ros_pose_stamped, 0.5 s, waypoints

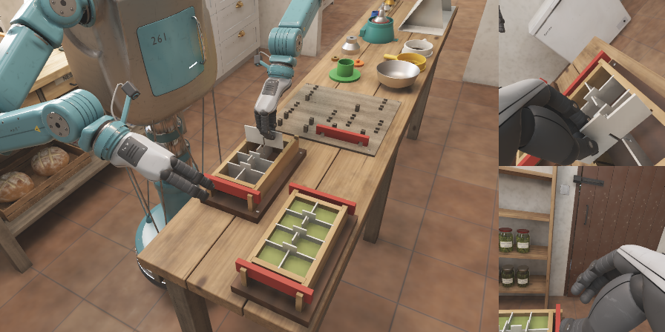R 558 -341 1059, 37 51 -78, 92 -29 24, 30, tips 15 24 124, 24 70 125, 6 69 125. L 448 4 922, 10 3 -99, -18 98 1, 0, tips 15 -40 125, 24 -54 125, 6 -54 125. Base. Camera 939 -640 1479, -51 58 -63, 78 62 -6
right_pose: {position: {x: 0.5581, y: -0.3409, z: 1.0589}, orientation: {x: -0.736, y: -0.588, z: -0.322, w: 0.091}}
right_gripper: {position: 0.0304}
right_thumb: {thumb_x: 0.0149, thumb_y: 0.0241, thumb_z: 0.1241}
right_index: {index_x: 0.0235, index_y: 0.0696, index_z: 0.1251}
right_middle: {middle_x: 0.0061, middle_y: 0.0694, middle_z: 0.1252}
left_pose: {position: {x: 0.4478, y: 0.0040, z: 0.9215}, orientation: {x: -0.088, y: 0.995, z: 0.009, w: 0.050}}
left_gripper: {position: 0.0000}
left_thumb: {thumb_x: 0.0152, thumb_y: -0.0399, thumb_z: 0.1247}
left_index: {index_x: 0.0242, index_y: -0.0537, index_z: 0.1251}
left_middle: {middle_x: 0.0061, middle_y: -0.0544, middle_z: 0.1254}
base: {forward: 0.0000, left: 0.0000, turn_left: 0.000}

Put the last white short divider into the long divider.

right_pose: {position: {x: 0.5583, y: -0.3411, z: 1.0590}, orientation: {x: -0.736, y: -0.588, z: -0.322, w: 0.091}}
right_gripper: {position: 0.0301}
right_thumb: {thumb_x: 0.0150, thumb_y: 0.0247, thumb_z: 0.1241}
right_middle: {middle_x: 0.0060, middle_y: 0.0695, middle_z: 0.1251}
left_pose: {position: {x: 0.4483, y: 0.0032, z: 0.9190}, orientation: {x: -0.098, y: 0.995, z: -0.001, w: 0.032}}
left_gripper: {position: 0.0005}
left_thumb: {thumb_x: 0.0162, thumb_y: -0.0467, thumb_z: 0.1226}
left_index: {index_x: 0.0230, index_y: -0.0504, index_z: 0.1236}
left_middle: {middle_x: 0.0058, middle_y: -0.0513, middle_z: 0.1240}
base: {forward: -0.0001, left: 0.0000, turn_left: 0.000}
